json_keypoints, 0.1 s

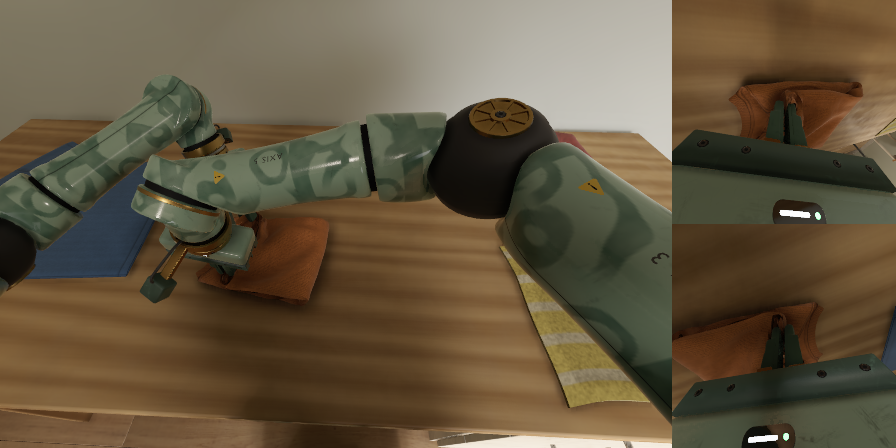R 434 201 840, 17 13 -98, 10 98 15, 5. L 550 194 844, -21 -34 -92, -10 -93 36, 4. Base. Head 3 50. Camera 196 4 1249, 64 3 -77, 5 -100 0
{"right": {"points": [414.4, 186.0, 957.7, 433.3, 189.3, 838.6, 435.7, 213.6, 842.2]}, "left": {"points": [575.2, 234.9, 953.9, 549.0, 183.3, 848.1, 551.4, 205.5, 839.4]}, "base": [0.0, 0.0, 0.000], "head": [0.054, 0.871]}

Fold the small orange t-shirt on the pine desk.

{"right": {"points": [414.2, 185.0, 957.8, 433.1, 189.1, 838.7, 435.5, 213.0, 842.4]}, "left": {"points": [574.5, 233.4, 954.2, 548.7, 183.2, 847.6, 551.2, 205.4, 839.2]}, "base": [-0.1, 0.0, 0.000], "head": [0.054, 0.873]}
